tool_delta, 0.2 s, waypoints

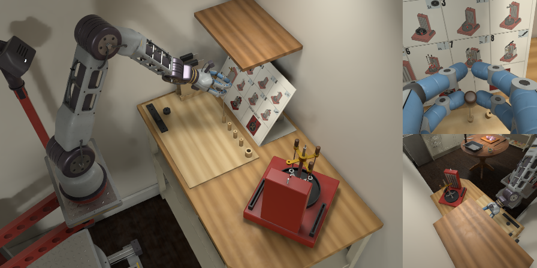R 38 1193 1249, 78 58 23, 28 0 -96, 3, tips 18 -10 146, 18 10 147, -18 13 144, -18 -12 144. Base. Camera 1421, -4 77 64, 100 5 0

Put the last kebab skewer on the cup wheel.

R546517462499500501500t500500500i500500500m500485493r500515493 B501500500
